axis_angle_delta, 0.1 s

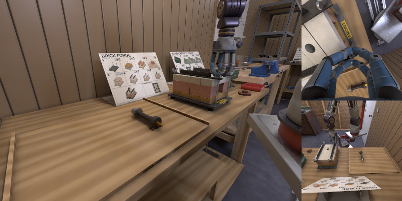R 406 -406 997, 0 0 -100, -58 81 0, 0, tips 19 -6 146, 18 8 146, -18 6 146, -18 -7 145. Base. Camera 501 288 1096, 30 -89 -34, -95 -32 -1

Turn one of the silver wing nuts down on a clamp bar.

position: 0.0 0.0 0.3; rotation: 0.19 -0.46 0.87 0.2; thumb: 0.0 1.4 -0.7; index: 0.0 -2.1 -1.0; middle: 0.0 -1.9 -1.0; ring: 0.0 1.8 -0.9
base: 0.0 0.0 0.0
